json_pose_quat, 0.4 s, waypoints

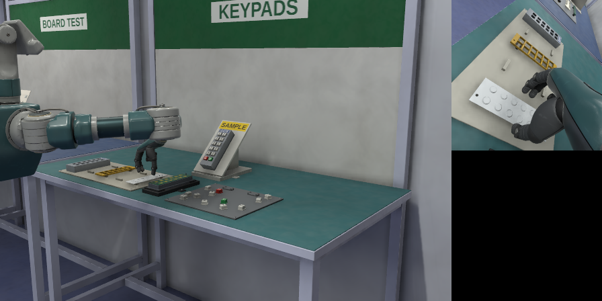R 531 -66 868, -1 2 -100, 1 100 2, 55, tips 15 12 124, 24 82 126, 6 82 125, -10 40 66, -22 39 59. Base. Camera -648 -1428 1300, 76 63 -20, 64 -77 0
{"arm": {"position": [0.531, -0.066, 0.868], "rotation": [0.004, -0.004, -1.000, -0.009], "gripper": 0.055, "thumb": [0.015, 0.012, 0.124], "index": [0.024, 0.082, 0.126], "middle": [0.006, 0.082, 0.125], "ring": [-0.010, 0.040, 0.066], "little": [-0.022, 0.039, 0.059]}, "base": [0.000, 0.000, 0.000]}

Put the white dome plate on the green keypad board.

{"arm": {"position": [0.531, -0.066, 0.864], "ring": [-0.010, 0.040, 0.067], "little": [-0.021, 0.039, 0.059]}}
